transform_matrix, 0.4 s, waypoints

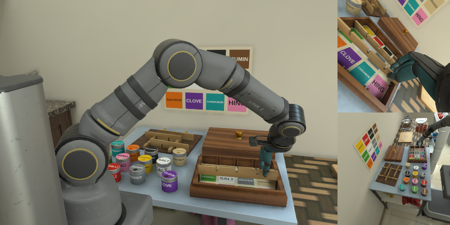R 380 -373 65, -7 6 -100, 99 15 -6, 0, tips 13 33 104, 18 46 104, 3 45 102. Base. Camera -365 -323 478, 91 29 -30, 30 -95 -3
matrix: -0.150 0.986 -0.072 0.380 0.986 0.155 0.057 -0.373 0.067 -0.063 -0.996 0.065; gripper: 0.000; thumb: 0.013 0.033 0.104; index: 0.018 0.046 0.104; middle: 0.003 0.045 0.102
base: 0.000 0.000 0.000

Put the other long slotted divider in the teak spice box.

matrix: -0.150 0.986 -0.074 0.380 0.985 0.156 0.076 -0.376 0.087 -0.061 -0.994 0.060; thumb: 0.014 0.046 0.100; index: 0.017 0.040 0.101; middle: 0.003 0.040 0.100
